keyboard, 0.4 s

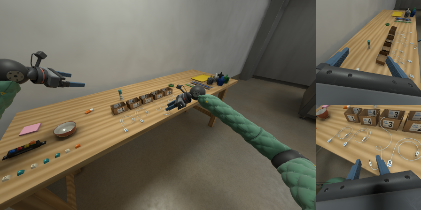R 72 399 598, -75 62 22, 28 0 96, 44. L -443 191 547, 37 42 83, 82 27 -50, 110. Camera 470, 0 54 84, 100 0 0

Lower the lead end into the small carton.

R> a6 f24 w1 q2 x18
